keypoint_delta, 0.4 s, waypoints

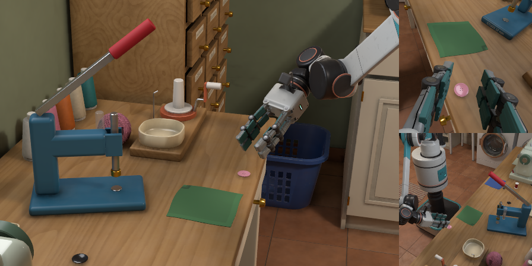R 143 657 1391, -59 56 -58, -70 0 72, 44. Camera 733, 1 42 91, 100 -2 0

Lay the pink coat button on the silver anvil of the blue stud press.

R479544483
